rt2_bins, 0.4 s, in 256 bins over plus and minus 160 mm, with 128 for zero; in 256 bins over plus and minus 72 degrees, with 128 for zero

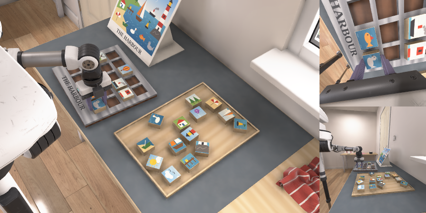R 525 157 41, 0 0 -100, 97 -23 0, 44. Base. Camera 100 -552 982, 47 44 -76, 71 -71 3

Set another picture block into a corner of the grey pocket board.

0 128 128 124 128 128 129 176 128 128 128
